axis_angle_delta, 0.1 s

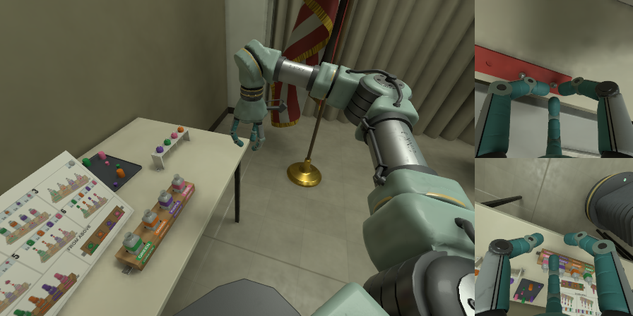R 533 -352 284, 0 0 -100, -54 84 0, 35, tips 0 -26 146, 22 13 146, -22 13 146. L 465 568 35, 0 0 -100, -1 -100 0, 15, tips 0 15 133, 14 -8 132, -14 -8 133. Base. Camera 99 -43 662, 66 -40 -64, -52 -86 0

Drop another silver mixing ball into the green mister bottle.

right position: 0.0 0.0 0.0; rotation: 0.04 -1.00 0.08 0.1; thumb: 0.0 0.0 0.0; index: 0.1 0.0 0.0; middle: -0.1 0.0 0.0
left position: -0.1 0.1 -0.4; gripper: 1.7; thumb: 0.0 0.2 0.0; index: 0.2 -0.1 0.0; middle: -0.1 -0.1 0.0
base: 0.0 0.0 0.0
